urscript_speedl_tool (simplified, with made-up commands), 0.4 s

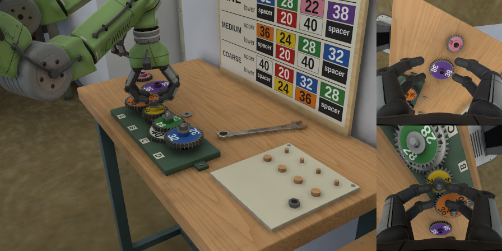R -110 404 901, 0 100 0, -100 0 -6, 21, tips 18 -19 131, 18 18 131, -18 18 130, -18 -18 130. L -185 360 1155, 0 100 0, 65 0 76, 55, tips 18 35 135, 18 -36 135, -18 -35 135, -18 35 135. Base. Camera 466, -3 47 88, 100 7 0

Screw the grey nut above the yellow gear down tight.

right: speedl(in_tool([0.017, 0.033, 0.000, 0.00, 0.00, -2.21]), a=5)
right: rq_move(213)
right: set_thumb([0.000, 0.000, 0.000])
right: set_index([0.000, 0.000, 0.000])
right: set_middle([0.000, 0.000, 0.000])
right: set_ring([0.000, 0.000, 0.000])
left: speedl(in_tool([0.000, 0.000, 0.000, 0.00, 0.00, 0.00]), a=5)
left: rq_move(144)
left: set_thumb([0.000, 0.000, 0.000])
left: set_index([0.000, 0.000, 0.000])
left: set_middle([0.000, 0.000, 0.000])
left: set_ring([0.000, 0.000, 0.000])
set_base([0.000, 0.000, 0.000])
